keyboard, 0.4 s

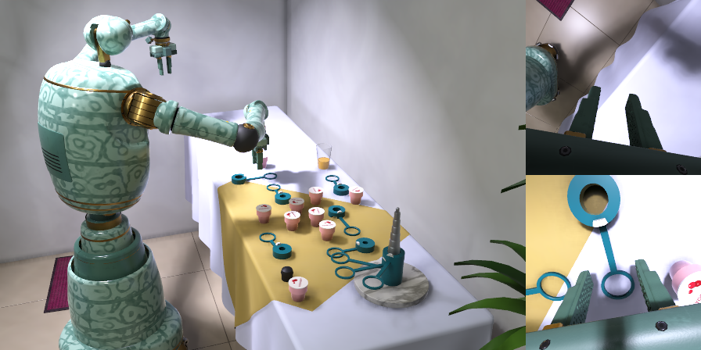R -40 866 1941, 0 100 0, -30 0 95, 50. L -450 623 2429, 1 100 -1, 76 0 65, 30. Base. Camera 928, -1 43 90, 100 2 0

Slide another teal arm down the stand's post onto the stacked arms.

R> d1 f4 s1
